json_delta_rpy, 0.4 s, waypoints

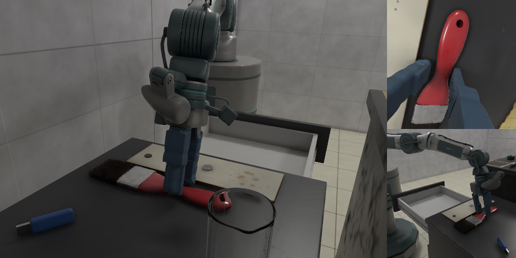R 787 388 24, 27 6 -96, 94 20 27, 35. Camera 1120 661 293, -76 -54 -36, -59 81 3

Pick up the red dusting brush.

{"arm": {"position": {"x": 1.7, "y": 1.0, "z": -8.0}}}
